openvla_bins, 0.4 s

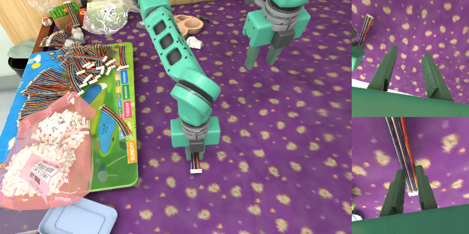R 51 109 693, 5 65 76, 100 -7 -1, 21. L 196 -126 608, 0 50 87, 96 -24 14, 44. Camera 643, -4 -63 -78

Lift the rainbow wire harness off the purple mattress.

132 101 114 106 102 91 0 120 178 119 162 93 106 107
